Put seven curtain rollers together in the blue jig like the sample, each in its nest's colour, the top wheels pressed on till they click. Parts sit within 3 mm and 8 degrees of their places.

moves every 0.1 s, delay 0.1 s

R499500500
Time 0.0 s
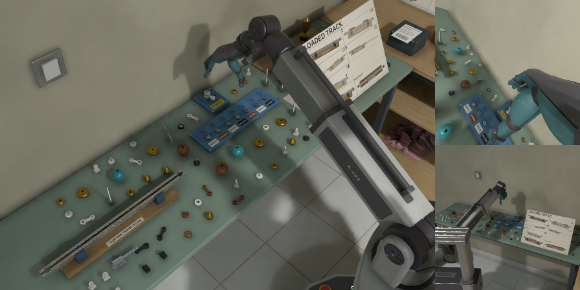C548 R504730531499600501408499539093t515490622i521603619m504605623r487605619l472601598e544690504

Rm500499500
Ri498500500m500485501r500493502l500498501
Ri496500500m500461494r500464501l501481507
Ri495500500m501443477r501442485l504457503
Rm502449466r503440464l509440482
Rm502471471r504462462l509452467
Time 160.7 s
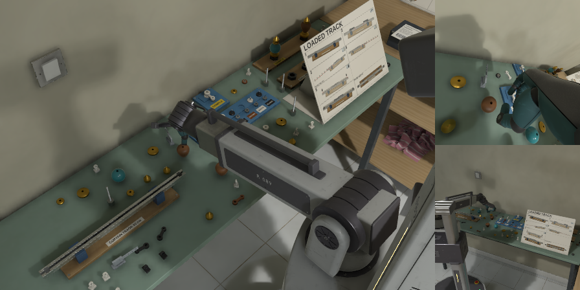C548 R471773508500600500501500600007t518529604i518566605m506536587r491531578l482532570e492719463

R471502454499486501500
R472504455499487501500
R475508460500488500500
R480510468500490500500
R486512479499494500500
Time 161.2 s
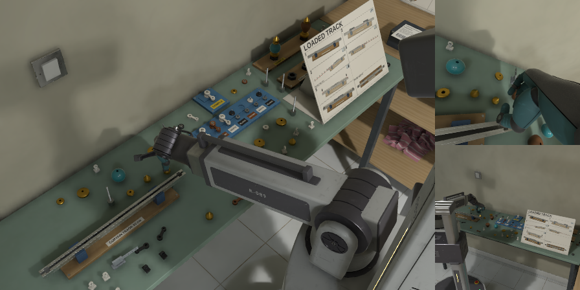C548 R457775484501600501476499597007t518529604i518566605m506536587r491531578l482532570e486720443

R492513488499496501500
R496508495499498501500
hold
hold
hold
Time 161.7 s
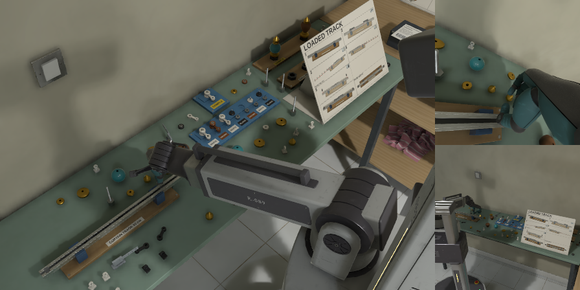C548 R452780477500600500470500595007t518529604i518566605m506536587r491531578l482532570e484723438

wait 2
B498496500
B495488500
B491479500
B487471500
B484464500
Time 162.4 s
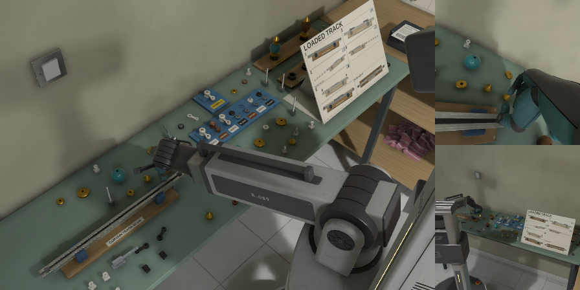C548 R456780480500600500470500595007t518529604i518566605m506536587r491531578l482532570e488723442

B481458500
B479453500
B478450500
B477449500
B477448500
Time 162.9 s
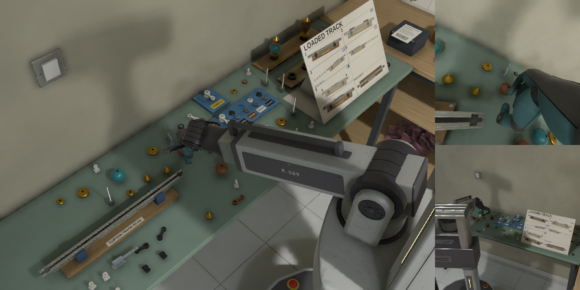C548 R473780496500600500470500595007t518529604i518566605m506536587r491531578l482532570e507723460

B477450499
B478452499
B480456500
B483462500
B486469500
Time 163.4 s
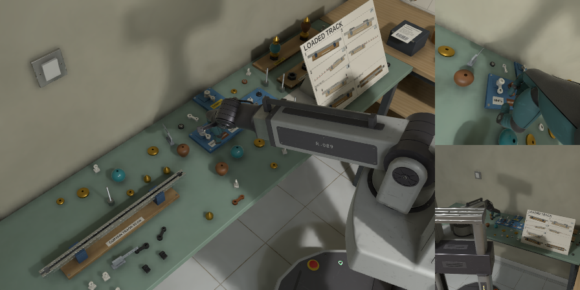C548 R498779519500600500470500595007t518529604i518566605m506536587r491531578l482532570e529723480

B490476500
B493484500
B497493500
hold
hold
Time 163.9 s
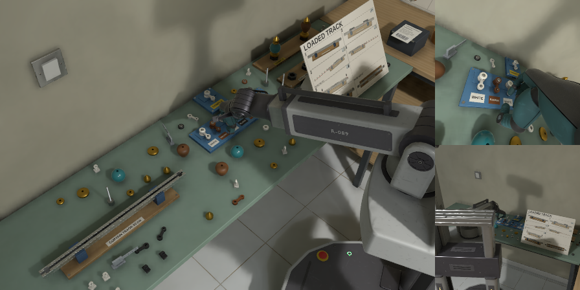C548 R507780528500600500470500595007t518529604i518566605m506536587r491531578l482532570e538723489

hold
hold
R497494497500499500500
R493488491500497500500
R487487480500494500500
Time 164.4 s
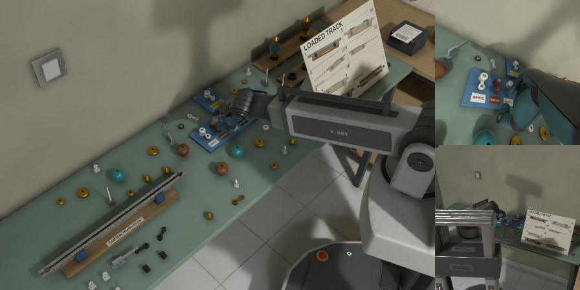C548 R506778527500600500469500595007t518529604i518566605m506536587r491531578l482532570e538722488

R481489470500492500500
R475493462500489500500
R472496457499487500500
R471498454499487500500
R472499453499487500500
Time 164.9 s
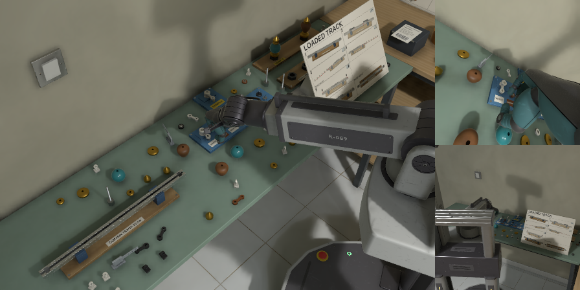C548 R495773509500600500453500589007t518529604i518566605m506536587r491531578l482532570e533718476

R473500453499487500500
R473501453499486500500
R473501452499486501500
R475501452499487501500
R476501451499486500500
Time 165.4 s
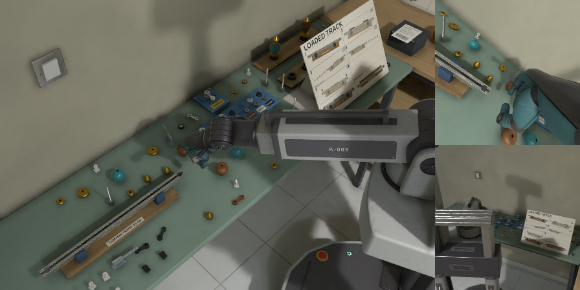C548 R480773483500600500433500574007t518529604i518566605m506536587r491531578l482532570e525718459

R476503452499486500500
R477505452499487500500
R478508452499487500500
R479514452499487500500
R481519456499487501500
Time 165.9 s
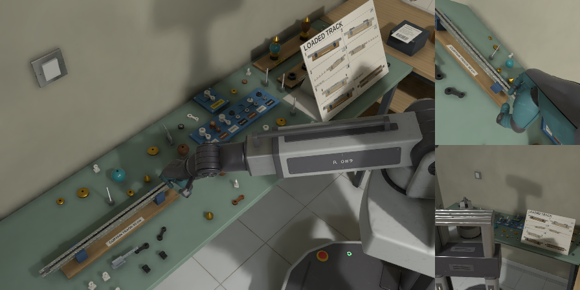C548 R467775455501600501417500555007t518529604i518566605m506536587r491531578l482532570e517720442

R485525466499490501500
R490528477499494500500
R494525488499497500500
R498520497499498500500
R500511501
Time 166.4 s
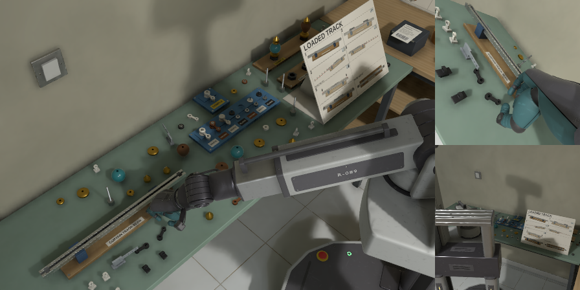C548 R460788438500600501409500542007t518529604i518566605m506536587r491531578l482532570e511731431

hold
hold
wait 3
R499499502
hold
hold
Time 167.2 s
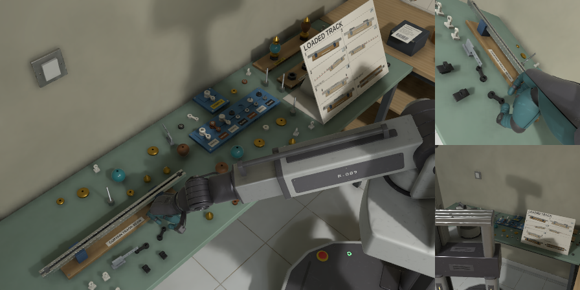C548 R460791438500600500409500541007t518529604i518566605m506536587r491531578l482532570e511733431

hold
R497502499
R494506497
R494511497500499501500
R495515498
R497515499
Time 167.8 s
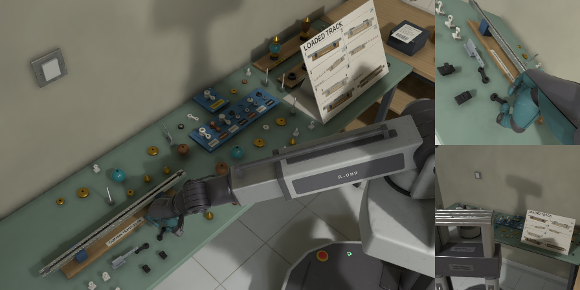C548 R458793437500600500408500540007t518529604i518566605m506536587r491531578l482532570e509735430

R499512500
hold
hold
R500500501
Rt500503500i500496499
Rt500505500i500495499
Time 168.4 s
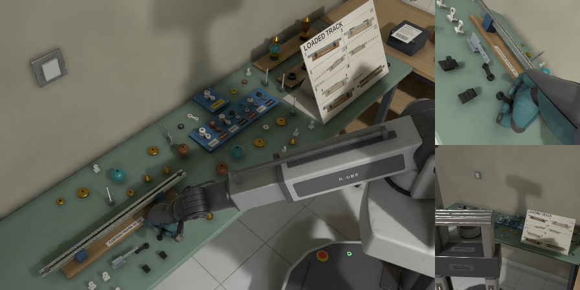C548 R458798437499600500408499540007t518529604i518566605m506536587r491531578l482532570e508740430

hold
Rt500503500i501495499
Rt500502500i501495499
Rt500502500
Rt500503500i501496499
